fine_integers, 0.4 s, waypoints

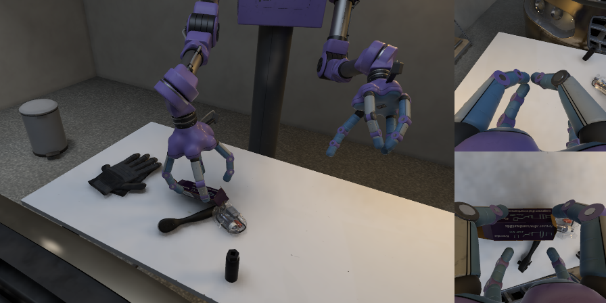R 769 -262 81, 3 23 -97, 99 15 7, 111, tips 0 -66 179, 65 0 179, 0 65 179, -65 0 179. L 809 171 244, 84 -14 -53, 25 -76 60, 10, tips 0 15 179, 15 0 179, 0 -15 179, -140 0 161. Camera 1471 -210 623, -85 1 -53, -1 100 4
76935,-26249,8072,-19405,-22882,-3038,11136,0,-6559,17867,6532,-3,17909,8,6536,17912,-6537,0,17910,80945,17093,24372,23021,7359,11895,1027,0,1498,17907,1493,1,17885,0,-1489,17885,-13983,-2,16067

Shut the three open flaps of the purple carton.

77026,-26318,5500,-19537,-22875,-3139,11123,0,-6584,17871,6495,-3,17834,9,6536,17833,-6499,0,17834,80954,17094,24370,23021,7354,11890,1055,0,1436,17933,1547,1,17910,1,-1541,17910,-14008,-2,16049
